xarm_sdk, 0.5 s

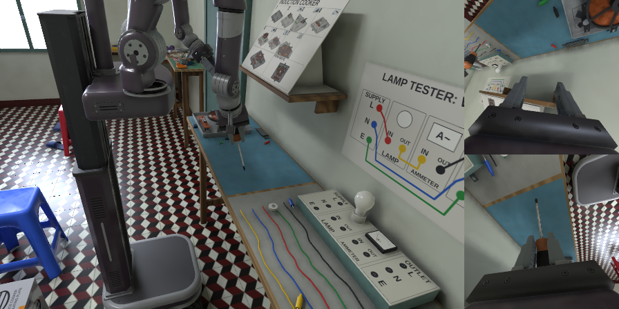R 336 -201 198, 30 28 -91, -95 18 -25, 26. L 373 212 328, 57 -48 -67, 62 78 -4, 56. Base. Camera 49 -994 603, 28 83 -49, 95 -30 5
right.set_servo_cartesian([336.4, -201.4, 197.6, -164.5, 18.9, -95.8])
right.set_gripper_position(233)
left.set_servo_cartesian([372.6, 211.6, 328.5, -176.7, 47.9, 144.0])
left.set_gripper_position(511)
base.move(0.0, 0.0, 0.0)

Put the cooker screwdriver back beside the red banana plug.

right.set_servo_cartesian([335.6, -202.2, 197.5, -164.5, 19.0, -95.8])
right.set_gripper_position(144)
left.set_servo_cartesian([372.0, 211.0, 328.8, -176.7, 47.9, 144.0])
base.move(-0.1, -112.5, -0.1)
